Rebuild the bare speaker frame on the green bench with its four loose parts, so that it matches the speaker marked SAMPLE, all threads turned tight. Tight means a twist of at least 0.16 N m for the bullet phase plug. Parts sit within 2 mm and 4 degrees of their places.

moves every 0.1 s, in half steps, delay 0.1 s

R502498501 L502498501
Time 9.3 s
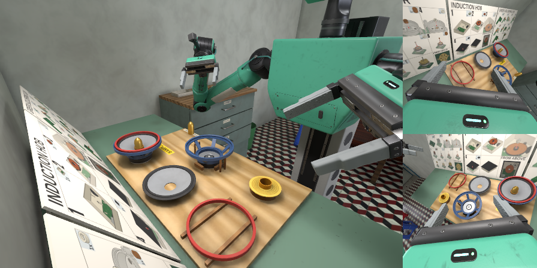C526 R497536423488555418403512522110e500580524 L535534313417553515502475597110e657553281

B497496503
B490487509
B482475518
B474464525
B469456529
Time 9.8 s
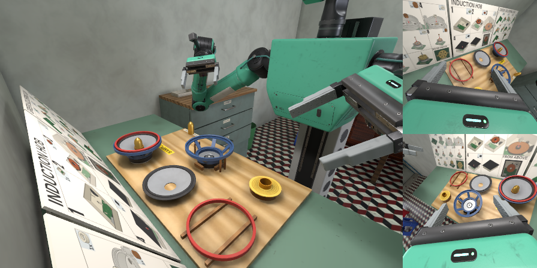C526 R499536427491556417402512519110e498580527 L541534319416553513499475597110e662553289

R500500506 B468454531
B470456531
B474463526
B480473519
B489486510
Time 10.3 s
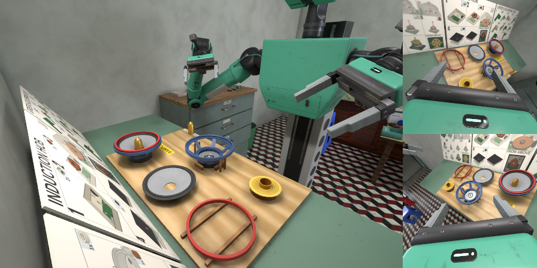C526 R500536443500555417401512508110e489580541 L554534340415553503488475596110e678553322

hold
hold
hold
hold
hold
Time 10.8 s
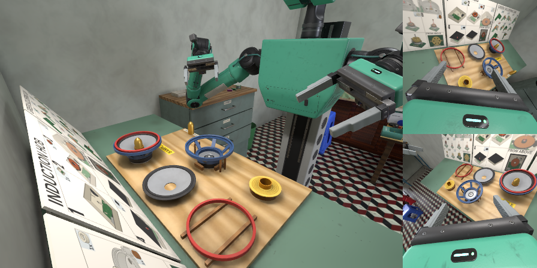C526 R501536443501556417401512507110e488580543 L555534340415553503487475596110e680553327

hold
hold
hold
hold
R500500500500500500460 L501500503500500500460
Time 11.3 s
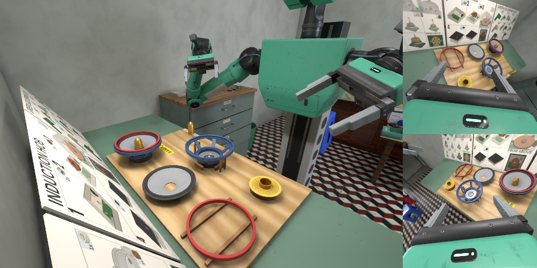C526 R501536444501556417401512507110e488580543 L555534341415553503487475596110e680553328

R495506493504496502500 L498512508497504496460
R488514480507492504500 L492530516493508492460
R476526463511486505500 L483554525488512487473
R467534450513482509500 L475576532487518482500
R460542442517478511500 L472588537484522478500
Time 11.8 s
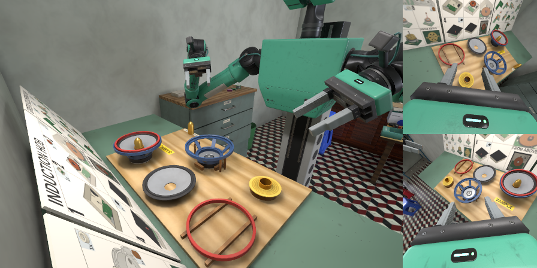C526 R497541437505561421400509500070e486579540 L552543345420559505493482598059e677555327

R458544438520476510500 L473590540482522477500
R457546435521474511500 L473594540481522477500
R457544435520474513500e479488426 L474596538482522477500
R456544437520476513500e483488424 L480596530487518482500
R456544437520476513500 L486592522490512488500
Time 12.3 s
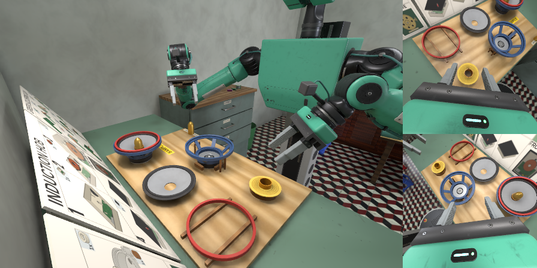C526 R485553420516575436403501477070e480575525 L544569355436576509511497599059e663563327

R456544437520474513500 L495574513
R456542437520474513500 L500548504
R456542437520476513500 L502524501500500500500
R455544439520476513500
R453544438520476513500e487452428
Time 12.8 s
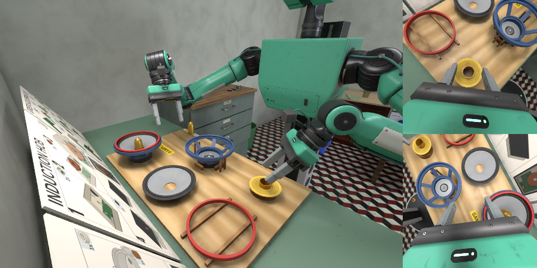C526 R473565402520588457411498455070e476569505 L543584357439579509515500599059e662569330

R451542437519476512500e489446425
R453538442519476512500
R459536448517478511500
R469526459512484508500
R480516474508490506500
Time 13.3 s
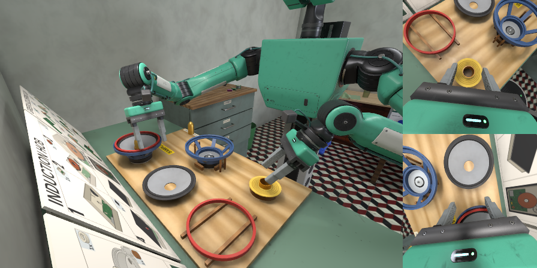C526 R461577386519596478423500436070e474557485 L543584356439579509515500599059e662570330

R490506488
hold
hold
hold
hold
hold
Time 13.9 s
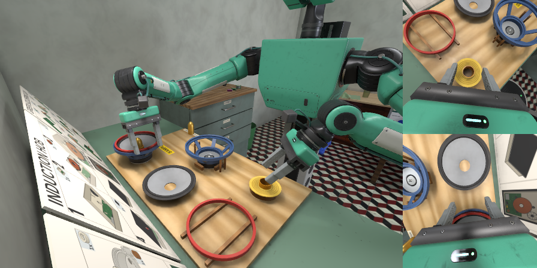C526 R459578383517597481425500434070e475555479 L543584357439579509515500599059e662569330

R501496503 L501496503
hold
R503496504
hold
R501498503
L501500503498500499497
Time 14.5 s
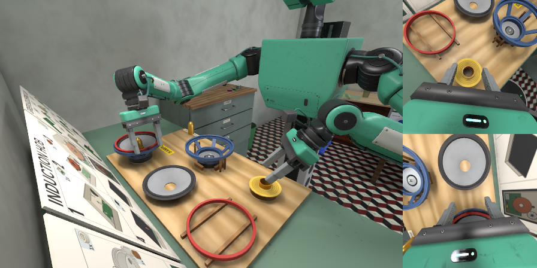C526 R459578384517597481425500434070e475555480 L543584357439579509515500599059e662569330

L498508504
L496516503500500500500
L496524503
L496528503
L496526503
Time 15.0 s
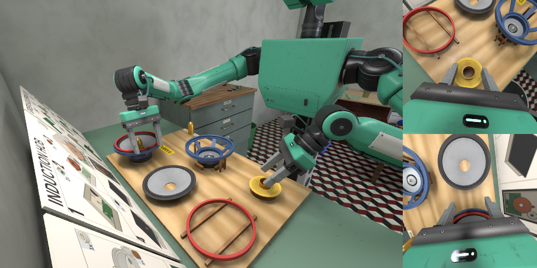C526 R459578384517597481425500434070e475555480 L542588357439579509515500599056e662571330

L499520502
L501510503
hold
hold
L502498501500500500496
hold
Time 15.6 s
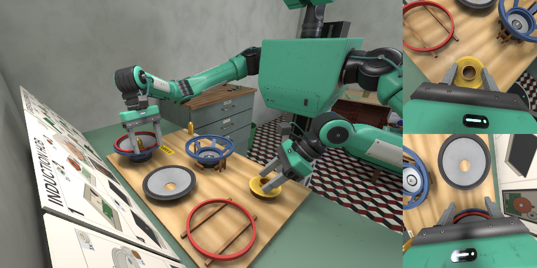C526 R459578384517597481425500434070e475555480 L542592357439579509515500599056e663573332

L502498501500500500496
hold
L501498503500500500496
hold
L501498503500500500496
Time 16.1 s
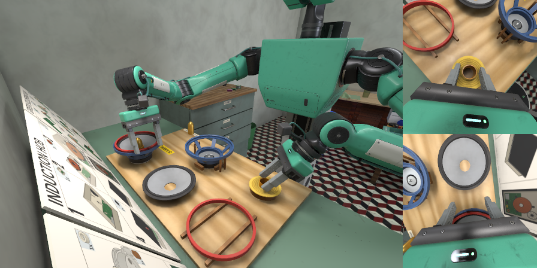C526 R459578384517597481425500434070e475555480 L542592357439579509515500599045e663573331

hold
L499498502500500500496
hold
L502498501500500500496
L502498501
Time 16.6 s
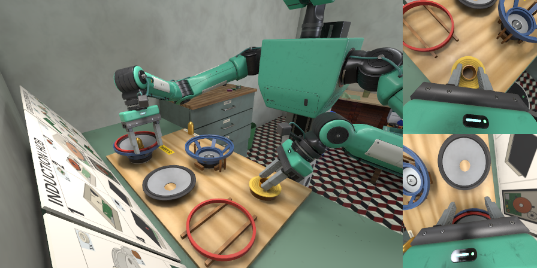C526 R459578384517597481425500434070e475555480 L542592357439579509515500599037e663573331

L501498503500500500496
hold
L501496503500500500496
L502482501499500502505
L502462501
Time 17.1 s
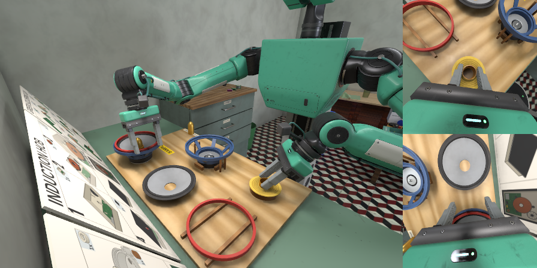C526 R459578384517597481425500434070e475555480 L542592357439579509515500599033e663573331

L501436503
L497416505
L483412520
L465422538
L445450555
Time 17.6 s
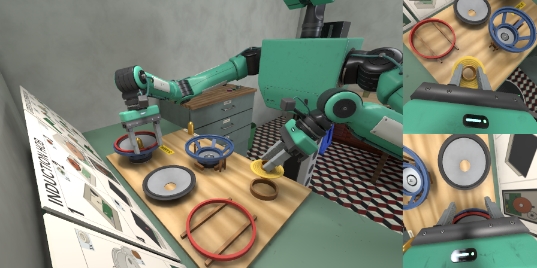C526 R459578384517597481425500434070e475555480 L540575358439578509515500599033e656568328

L433478569
L428494575
L427498577
L428498575500500500500
L428498575
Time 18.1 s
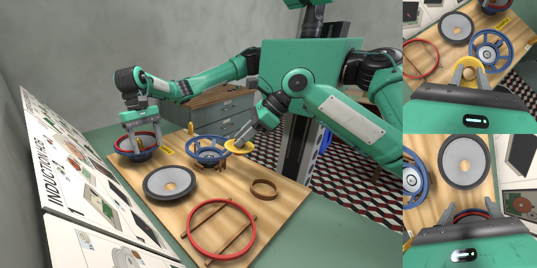C526 R459578384517597481425500434070e475555480 L522568376439579509515500599032e627569331

L429502574
L435512570
L453534552
L472554533
L489554512
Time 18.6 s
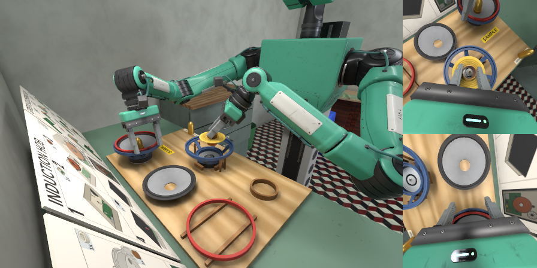C526 R459578384517597481425500434070e475555480 L504572395439579509515500599032e604571341

L499542502
L503522499
hold
L504500502
hold
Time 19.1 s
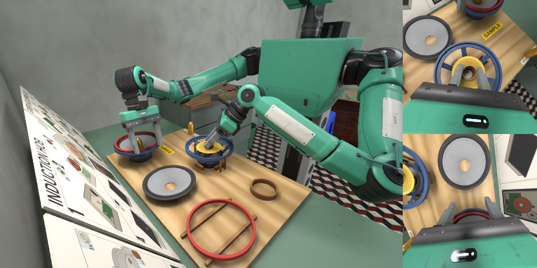C526 R459578384517597481425500434070e475555480 L503582396439579509515500599032e606576343

L502498501
hold
L503496499
hold
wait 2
L501508503
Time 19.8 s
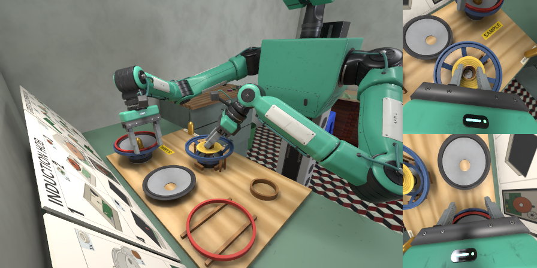C526 R459578384517597481425500434070e475555480 L503582396439579509515500599032e606576343

L503516504
L503518504
L502516501
L502516501
L502516501
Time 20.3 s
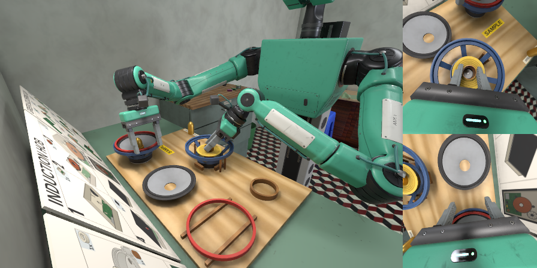C526 R459578384517597481425500434070e475555480 L503585396439579509515500599032e608578344

L502516501
L502512501
L502506501
hold
hold
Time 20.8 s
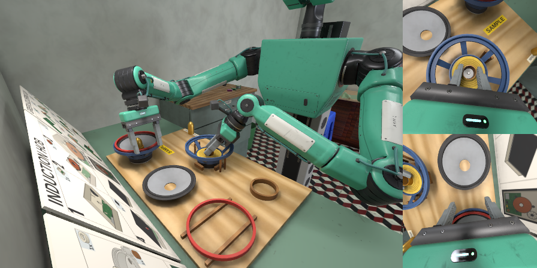C526 R459578384517597481425500434070e475555480 L503589396439579509515500599032e609580344

hold
L502500501500500500516
hold
L502500501
hold
L502490501501502498500
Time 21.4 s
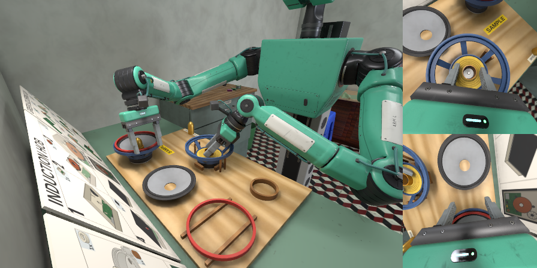C526 R459578384517597481425500434070e475555480 L503589396439579509515501599048e609580344

L504476502499506497500
L504456500496514494500
L504438500494520490500
L497436483491526487522
L490452459490530484500
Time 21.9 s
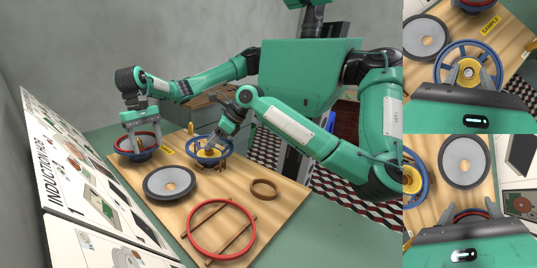C526 R459578384517597481425500434070e475555480 L503581396444582512524502597048e605573342

L482470435492530485500
L476486416492530485500
L472498405492530485500
L471500402492528485500
L472500405490528484500
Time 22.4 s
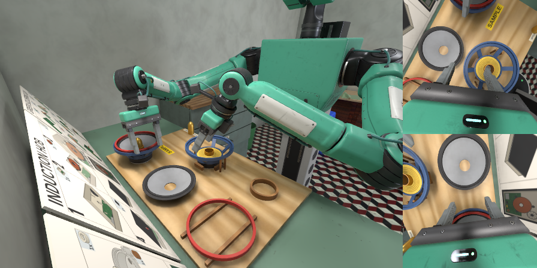C526 R459578384517597481425500434070e475555480 L498574378461590519550503586070e600559337

L472500405489530486500
L472500409491528487500
L477502418493524487500
R506502496 L483514437493518492500
R515512488 L490532463496512495500
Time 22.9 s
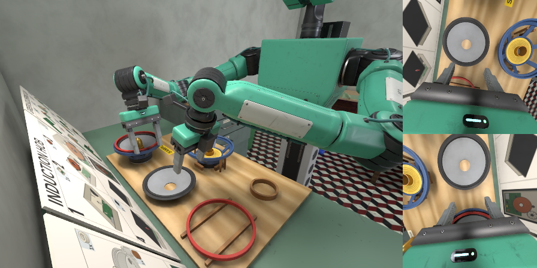C526 R459578384517597481425500434070e475555480 L490575353480596521571500570070e591546338

R523524482 L497548485
R524534483 L500554496
R518540487 L503550499e499534511
R511538492 L502542501e499528511
R504526500 L504530502
